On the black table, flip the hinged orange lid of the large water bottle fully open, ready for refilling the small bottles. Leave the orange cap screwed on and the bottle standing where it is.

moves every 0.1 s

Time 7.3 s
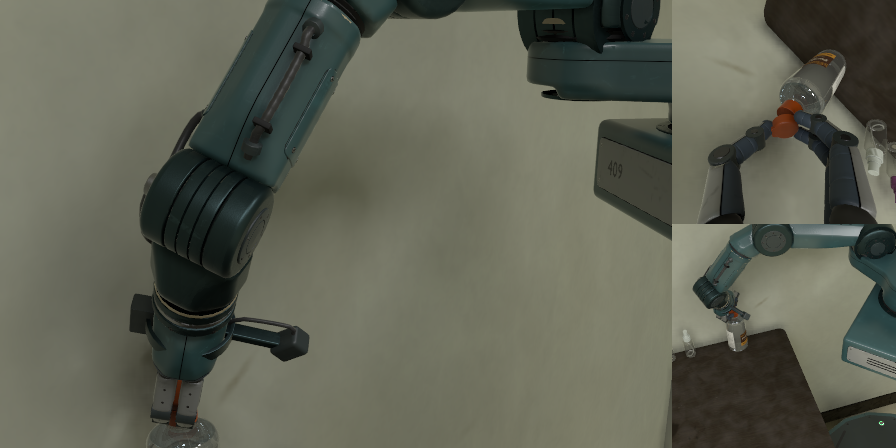C515 R467579406478581554493554416019t500483621i510516623m490516623e512492401

R501500502499500500500t500498500i500502500m500502500
R501500501495500500500t500497500i500504500m500503500
R500499501490500500500t500497500i500505500m500504500
R500498500485500500500t500492500i500509500m500509500
R500499500482500499500t500491500i500507500
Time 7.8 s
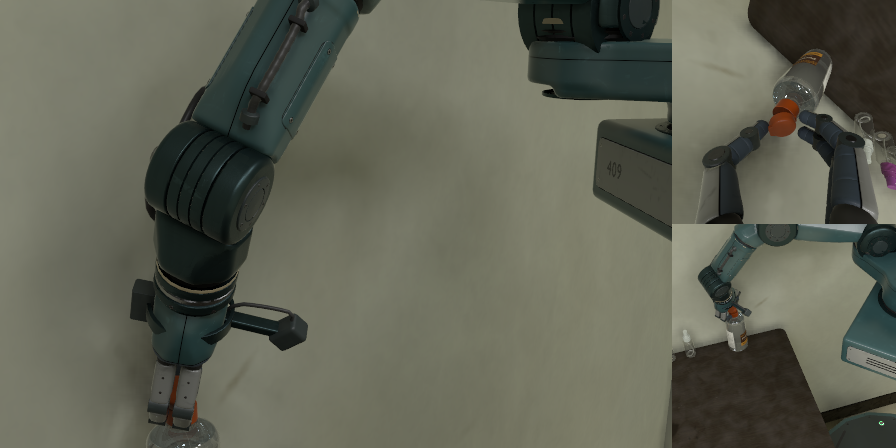C515 R467579405478589540493539408032t500476622i510523623m490522623e512488406

R500500500480500499500t500493500e502489526
R500500500481500500500t500498500
R501497498487500500500
R501495494
R501494491498500500500
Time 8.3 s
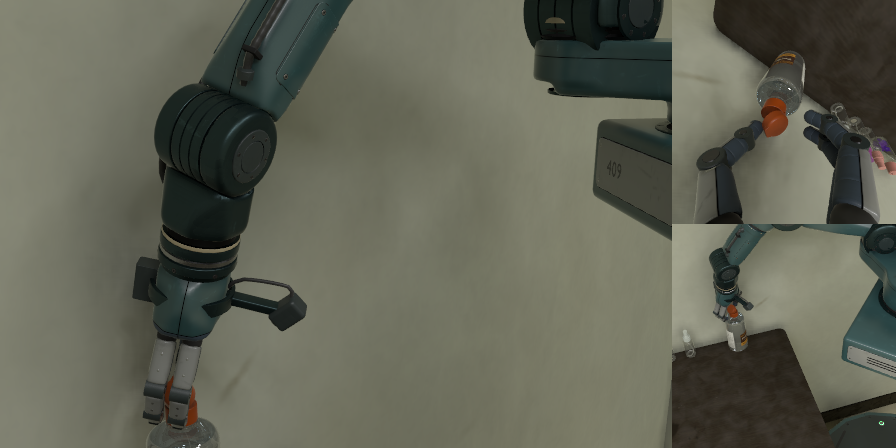C515 R467578403479596519493518402040t500472622i510526623m490526623e514483415

R501494488
R501494487
R501496486
R501499486
R501501487
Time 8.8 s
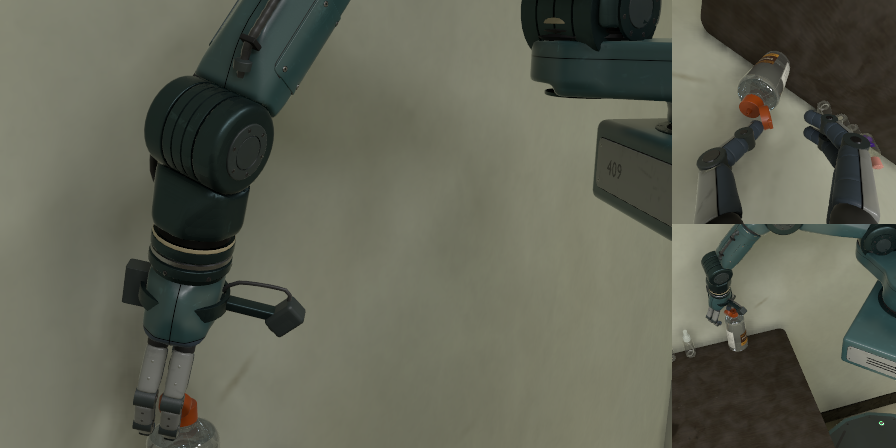C515 R467577395479596518493517402040t500472622i510526623m490526623e514483410

R501503490
R501504493
R501503496
R501502498500500500500
hold
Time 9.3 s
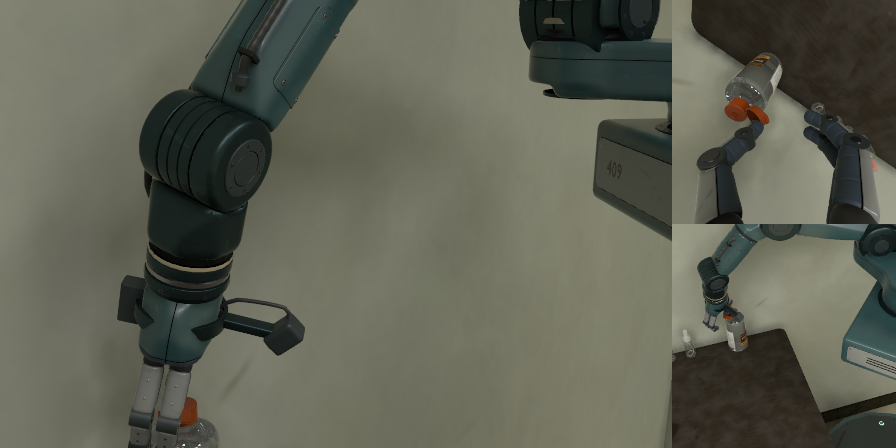C515 R467578392479596518493517402040t500472622i510526623m490526623e513485407

R501500500
hold
R501500501
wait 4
R501500502t500501501
hold
hold
hold
R501493500t500491500i500509500m500508500
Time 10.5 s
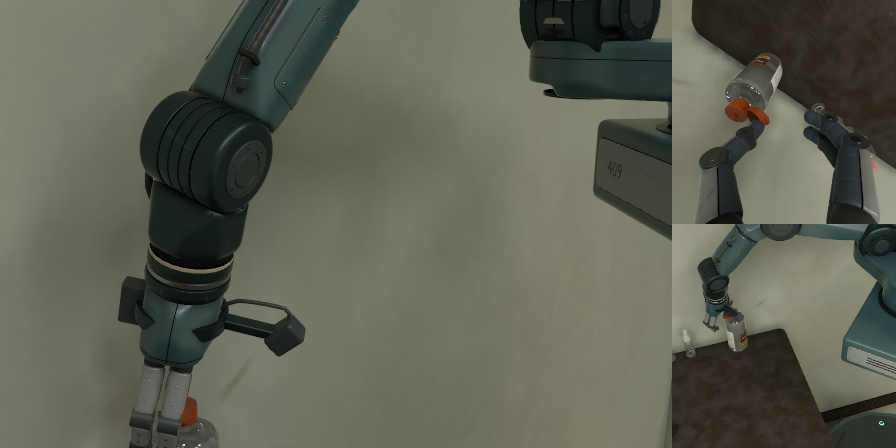C515 R467578392479596518493517402040t500473623i510526623m490526623e513485407

R503485500t500482499i500515500m500515500
R507475500
R512469499t500491499m500510500
R516470498t500498500
R517476497i500502500
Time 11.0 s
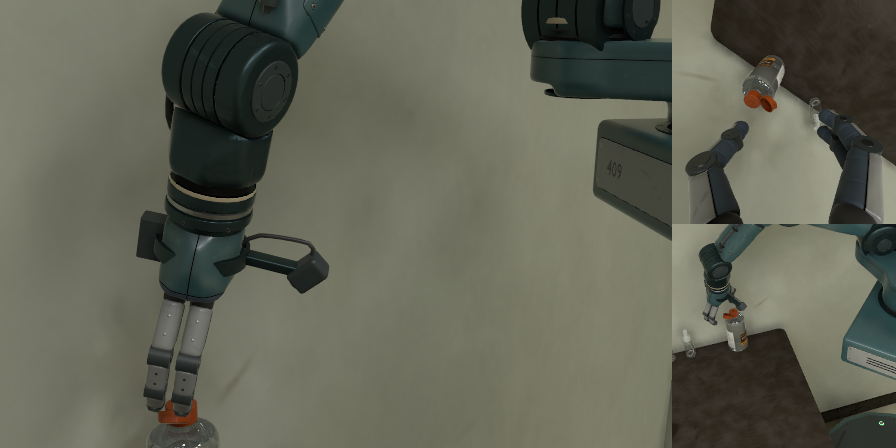C515 R472565391478596518493517402070t500457622i510541623m490541623e518475409

R514483497
R510489499
hold
hold
hold
R501499500
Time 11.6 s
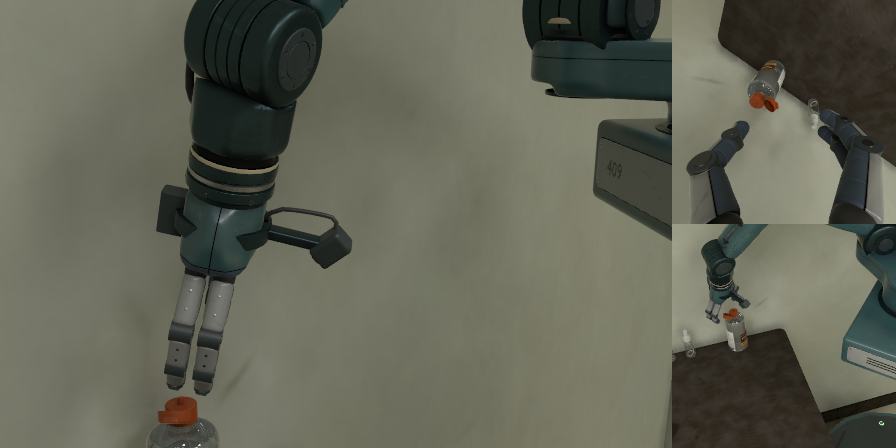C515 R475561390479596518493517402070t500457622i510541623m490541623e522471410

hold
hold
hold
hold
hold
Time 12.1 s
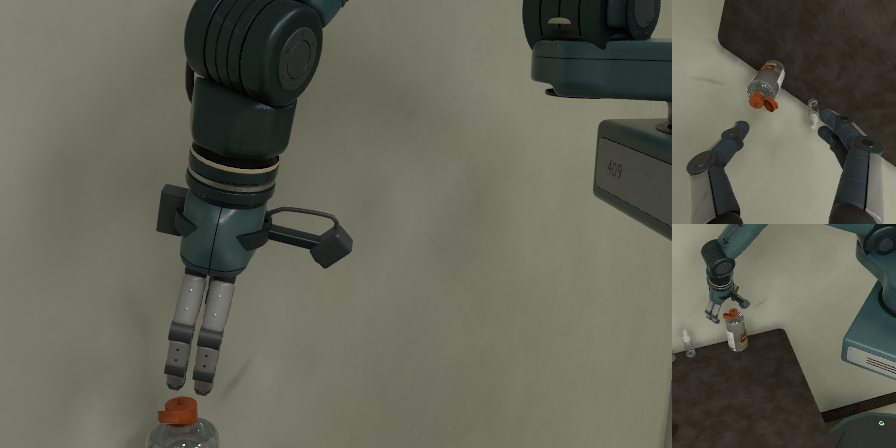C515 R475561390479596518493517402070t500457622i510541623m490542623e522471410

hold
hold
hold
hold
hold
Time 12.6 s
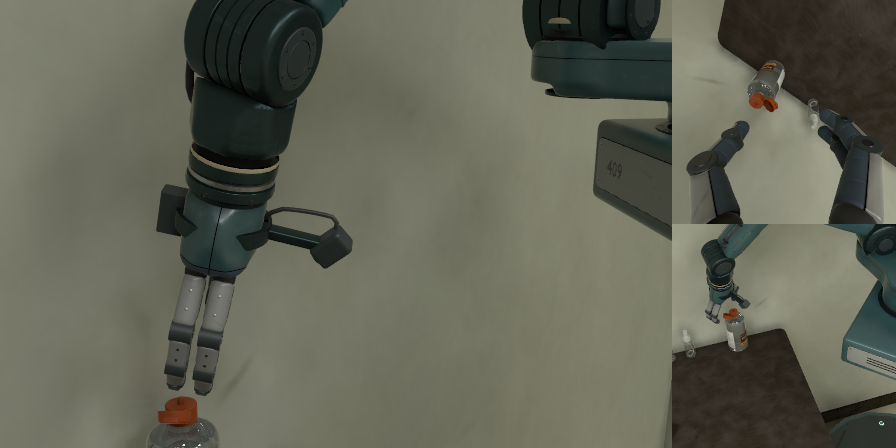C515 R475561390479596518493517402070t500457622i510541623m490542623e522471410

done
